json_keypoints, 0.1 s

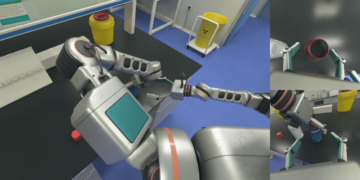R 538 249 132, 35 87 -35, 93 -37 0, 120. L 582 355 96, 42 26 -87, 52 -86 0, 120. Camera -15 385 769, 64 -4 -77, 2 -100 7
{"right": {"points": [495.6, 144.5, 173.7, 472.6, 274.9, 131.6, 602.4, 222.7, 131.6]}, "left": {"points": [530.7, 323.9, 200.0, 617.9, 295.1, 95.7, 545.6, 414.8, 96.0]}}

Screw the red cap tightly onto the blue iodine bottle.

{"right": {"points": [495.5, 144.5, 174.0, 472.5, 274.9, 131.9, 602.3, 222.7, 131.9]}, "left": {"points": [529.9, 324.1, 201.0, 616.9, 295.5, 96.6, 544.6, 415.1, 97.2]}}
